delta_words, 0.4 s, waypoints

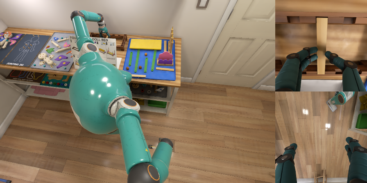R 96 960 121, 0 100 1, 13 -1 99, 126, tips 0 -75 146, 12 74 147, -12 74 147. L -382 962 1206, 1 100 0, 98 -1 -19, 18, tips 0 19 144, 12 -17 146, -12 -16 147. Base. Camera 1024, -5 86 51, 100 5 0

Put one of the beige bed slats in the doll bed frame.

Ri500500500m500500500 L right 0 open 9t500505500i500495500m500495500
